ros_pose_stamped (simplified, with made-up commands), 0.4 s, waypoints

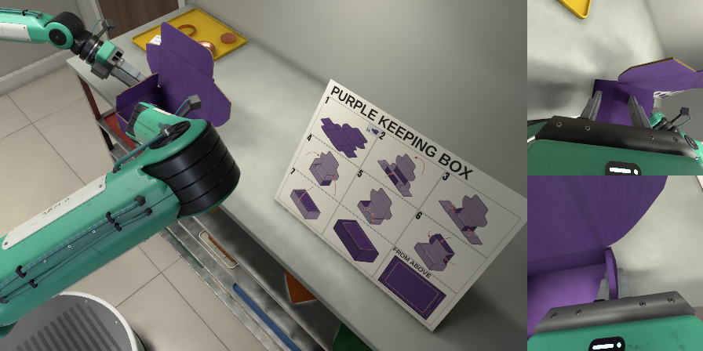R 649 -56 25, 59 2 -80, 3 -100 0, 9. L 639 178 93, 42 -66 -62, 3 -67 74, 50. Base. Camera 268 -668 802, 43 45 -78, 72 -69 0
right_pose: {position: {x: 0.6493, y: -0.0560, z: 0.0254}, orientation: {x: -0.950, y: -0.015, z: -0.313, w: 0.005}}
right_gripper: {position: 0.0093}
left_pose: {position: {x: 0.6392, y: 0.1776, z: 0.0929}, orientation: {x: 0.895, y: 0.102, z: 0.190, w: 0.391}}
left_gripper: {position: 0.0499}
base: {forward: 0.0000, left: 0.0000, turn_left: 0.000}

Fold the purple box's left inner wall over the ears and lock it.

right_pose: {position: {x: 0.6512, y: -0.0567, z: 0.0163}, orientation: {x: -0.945, y: -0.013, z: -0.326, w: 0.004}}
right_gripper: {position: 0.0078}
left_pose: {position: {x: 0.6405, y: 0.1416, z: 0.0729}, orientation: {x: 0.949, y: 0.073, z: 0.201, w: 0.231}}
left_gripper: {position: 0.0503}
